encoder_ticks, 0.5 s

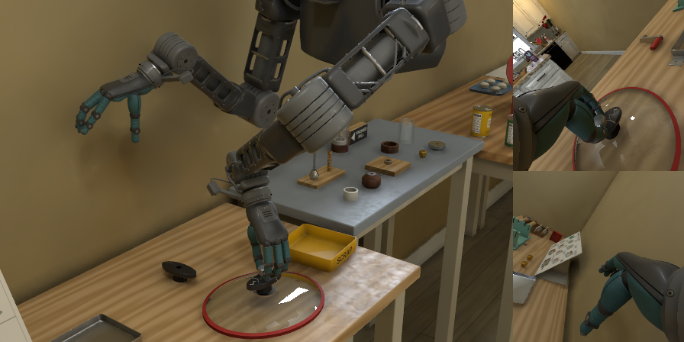R joints 3 12 -17 128 -7 -74 21, 523 -172 1144, 34 -1 -94, 94 0 34, 96, tips 15 -12 123, 21 106 124, 4 106 125, -13 107 122. L joints 65 11 -123 97 62 -96 -172, 306 95 883, 0 0 -100, -5 -100 0, 21, tips 15 -27 124, 21 -65 125, 4 -62 126, -12 -62 122. Torso joints 631. Base. Camera 995 1214 1622, -48 -80 -37, -86 52 0
2080,2186,1859,3510,1964,1205,2289,96,15,-12,123,21,106,124,4,106,125,-13,107,122,2786,2173,651,3148,2754,957,95,21,15,-27,124,21,-65,125,4,-62,126,-12,-62,122,631,0,0,2048

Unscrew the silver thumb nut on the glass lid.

2080,2186,1859,3510,1964,1205,2289,96,15,-12,123,21,106,124,4,106,125,-13,107,122,2781,2176,660,3142,2763,956,107,4,16,-42,121,21,-59,124,4,-59,124,-12,-59,122,631,0,0,2048
